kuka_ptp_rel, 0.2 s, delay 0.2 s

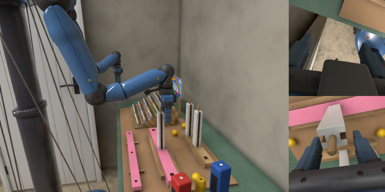R joints -4 11 97 0 -108 13, 497 -186 216, 0 0 -100, 16 99 0, 60. L joints 49 20 89 0 -109 -49, 389 570 243, 0 0 -100, 0 -100 0, 94. Torso joints 841. Base. Camera 163 -951 581, 27 92 -29, 95 -30 -3

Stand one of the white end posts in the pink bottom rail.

R: PTP_REL {A1 0.50, A2 3.90, A3 -5.11, A4 0.04, A5 1.06, A6 -0.52}
L: PTP_REL {A1 0.14, A2 -0.12, A3 0.25, A4 0.06, A5 -0.10, A6 -0.12}
